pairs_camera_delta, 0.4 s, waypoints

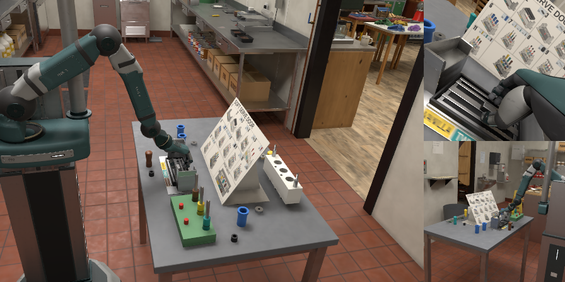R -137 101 1488, -7 81 59, 97 -8 23, 28, tips 15 25 125, 21 68 126, 4 68 126. Base. Camera 1714, 7 -87 -49

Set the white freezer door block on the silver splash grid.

position x=-41 y=-122 z=-90 rotation rx=-0.7 ry=-1.1 rz=-0.2 grip=+55 thumb thumb_x=+0 thumb_y=-28 thumb_z=+0 index index_x=+0 index_y=+28 index_z=+0 middle middle_x=+0 middle_y=+29 middle_z=-1 | base forward=+0 left=+0 turn_left=+0.0
